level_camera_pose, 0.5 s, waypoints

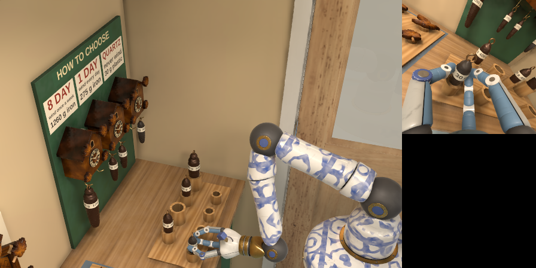R -14 1091 962, -92 21 33, 34 0 94, 17, tips 0 -35 147, 6 3 148, -6 3 148. Base. Camera 1161, 0 58 81, 100 0 0
R497773491408521533534500594017t500500500i500500500m500500500 B500500500

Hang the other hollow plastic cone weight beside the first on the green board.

R497770491408521533534500594013t500508498i486493492m513493492
